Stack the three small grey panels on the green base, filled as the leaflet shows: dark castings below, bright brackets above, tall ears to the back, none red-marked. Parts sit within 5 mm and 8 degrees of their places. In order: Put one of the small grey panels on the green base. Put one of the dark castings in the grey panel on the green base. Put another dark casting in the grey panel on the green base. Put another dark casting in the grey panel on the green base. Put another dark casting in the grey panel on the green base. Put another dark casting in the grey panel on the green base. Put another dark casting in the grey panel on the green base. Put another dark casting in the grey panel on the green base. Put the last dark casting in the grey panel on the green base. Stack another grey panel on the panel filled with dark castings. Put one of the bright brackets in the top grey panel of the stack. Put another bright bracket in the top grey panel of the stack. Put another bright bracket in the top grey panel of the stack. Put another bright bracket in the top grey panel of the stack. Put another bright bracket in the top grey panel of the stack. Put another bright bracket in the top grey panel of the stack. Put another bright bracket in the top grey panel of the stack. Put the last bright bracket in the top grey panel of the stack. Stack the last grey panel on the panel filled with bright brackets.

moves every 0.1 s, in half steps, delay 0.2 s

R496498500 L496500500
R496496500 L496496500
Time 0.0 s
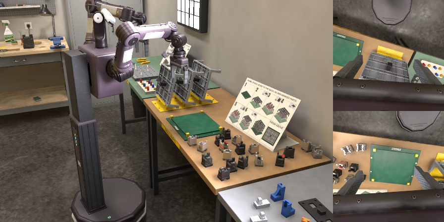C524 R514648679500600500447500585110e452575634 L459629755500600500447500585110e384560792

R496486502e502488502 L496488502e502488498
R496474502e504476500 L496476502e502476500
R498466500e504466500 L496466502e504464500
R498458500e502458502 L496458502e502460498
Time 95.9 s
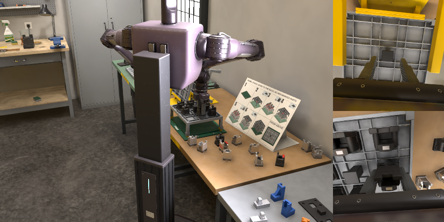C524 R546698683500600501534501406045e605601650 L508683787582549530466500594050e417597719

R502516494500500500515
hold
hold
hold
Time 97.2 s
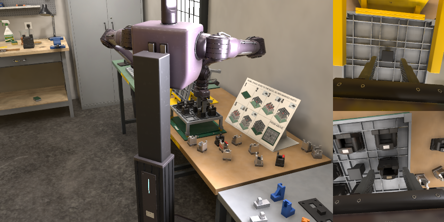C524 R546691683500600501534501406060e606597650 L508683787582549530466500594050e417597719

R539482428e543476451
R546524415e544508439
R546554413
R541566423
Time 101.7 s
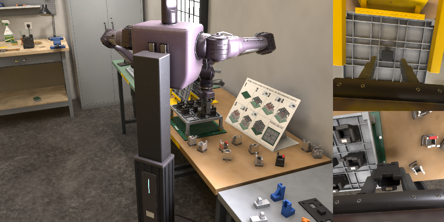C524 R548685661500600500532500405045e613589643 L508683787582549530466500594050e417597719

R447548546
R462554533
R479546517
R494534504e490534501
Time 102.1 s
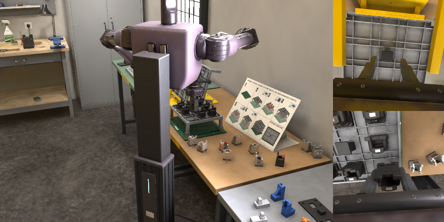C524 R532691675501600500533500406045e595591661 L508683787582549530466500594050e417597719

R500516500e498524496
R502504498500498500500
hold
R500498496500500500500
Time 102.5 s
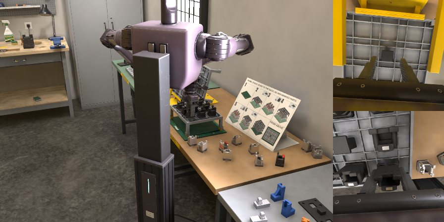C524 R530698677501600500533500406045e594596661 L508683787582549530466500594050e417597719

R500498496
R500510496
R500520496
R500520496
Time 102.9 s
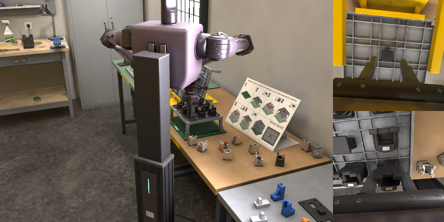C524 R530698677501600500534500406045e594596661 L508683787582549529466500594050e417597719

R502516496500502500515
hold
R500500498
hold
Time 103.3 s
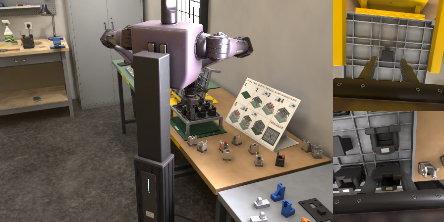C524 R530703677501600500533500406045e593599661 L508683787582549530466500594050e417597719

R500496498
R502476498
R502454498
R502428496500506500500
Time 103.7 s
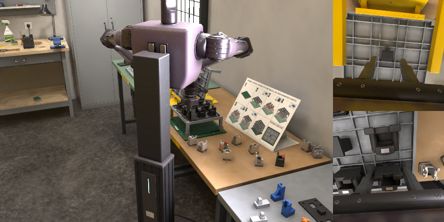C524 R530703677501600500533500406060e593599661 L508683787582549530466500594050e417597719

R502410494500512500500e512446499
R511408485500524500500e516426495
R524420470500534500497e523420484
R543458451500538500500e542452465
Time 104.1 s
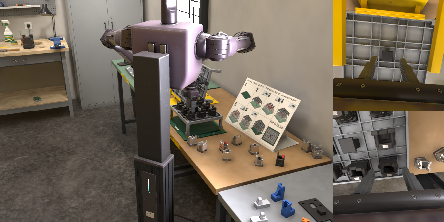C524 R531688677500600500529500404060e596591660 L508683787582549529466500594050e417597719

R558500438498538500500
R556540440498538500500
R546568449500538500500
R533582458500538500500
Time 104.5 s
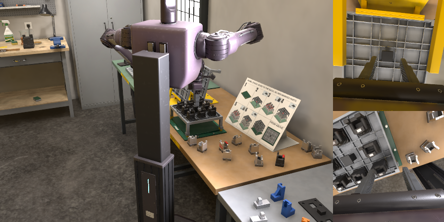C524 R539679668501600500501500400060e605581653 L508683787582549529466500594050e418597720

R521586461500538500500
R510580449500538500500e514556475
R503568432502538500500e510552473
R494550417502538500500e508550470
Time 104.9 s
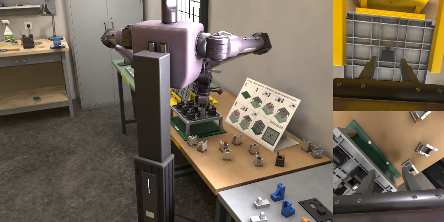C524 R547698657500600499469499405057e611596644 L508683787582549530466500594050e418597719

R488534407500536500500e511556459
R484524409500534500500e512562447
R483520419500532500500e510560439
R486514439500524500500e508548442
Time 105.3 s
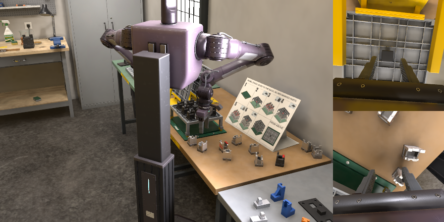C524 R545709639500600500443500418057e614609635 L508683787582549530466500594050e417597719

R493510459500516500500
R498504478500508500500
R499500492
hold
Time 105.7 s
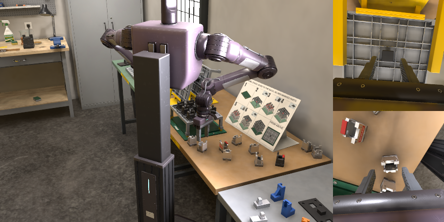C524 R543711628500600500431500427057e615616627 L508683787582549530466500594050e418597719

hold
hold
hold
R502500496
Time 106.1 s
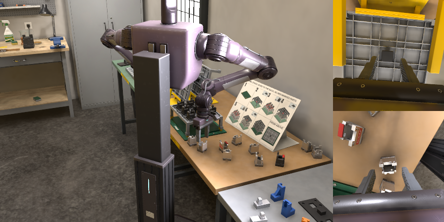C524 R542711628500600500430500428057e615616626 L508683787582549529466500594050e418597720

hold
hold
hold
L526512506
L549526513
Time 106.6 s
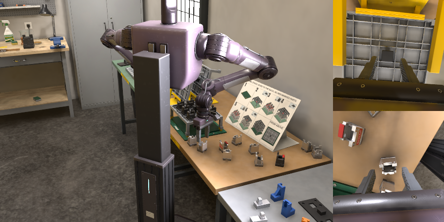C524 R543711627500600500431500428057e615616626 L508683787582549530466500594050e418597719

L555528514
L543520511500500500500
L522510503
hold
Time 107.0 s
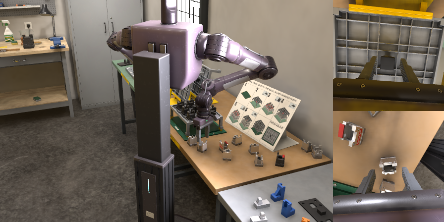C524 R543711628500600500430500428057e615616626 L518689790582549529467500594050e428603723

hold
L498496496500500500467
hold
hold
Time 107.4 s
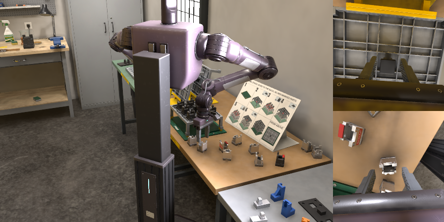C524 R543711627500600500431500428057e615616626 L519689790582549529466500594050e428603723

hold
hold
hold
hold
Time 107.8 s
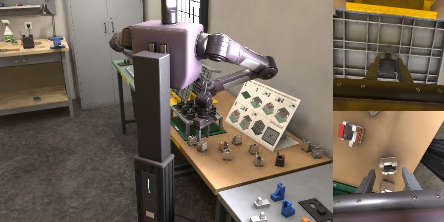C524 R543711627500600500431500428057e615616626 L519689790582549529467501594030e428603723

hold
L500494498
L500480498
L504458500
L508428501500500504500
L508408499497500510500
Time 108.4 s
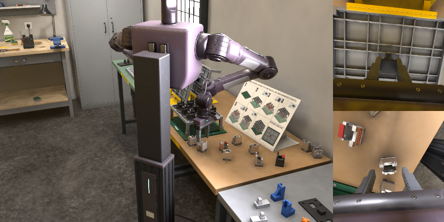C524 R543711627500600500430500428057e615616626 L519689790582549529467501594030e428603723

L510394499495500518500
L510390497492500524500e496424506
L505388490490502525500e502422502
L496392478490502527500e504428498
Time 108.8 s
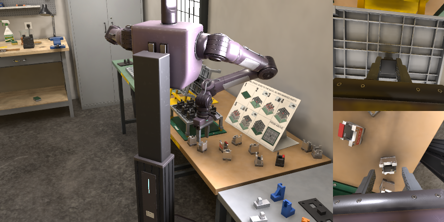C524 R543711627500600500431500428057e615616626 L520672791577558528466500594030e423591723

L481402457490500529500
L468414436490500529500
L460436415490500527500
L458454403490500527500
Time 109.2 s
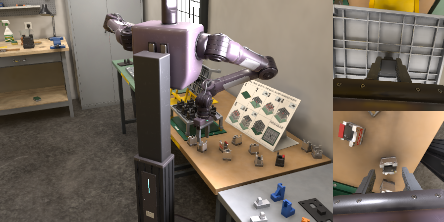C524 R543712628500600500430500428057e615616626 L518649785560577521466500594030e420572721

L467474394490500529500e497470490
L479486390490502529500e508470497
L492500385490502529500e522470503
L500508384488500529500e537470511
